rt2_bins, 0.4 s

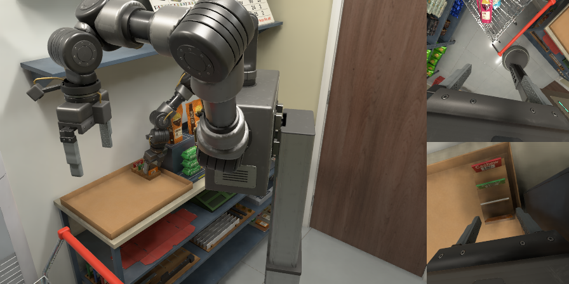R 542 -426 908, 30 -16 -94, -46 -89 0, 77. L 296 447 1474, 0 0 -100, 0 -100 0, 110. Base. Camera -71 1017 1822, 19 -87 -45, -98 -21 0

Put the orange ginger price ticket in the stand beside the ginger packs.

0 128 128 124 129 128 128 77 128 128 128 128 128 128 0 128 128 128
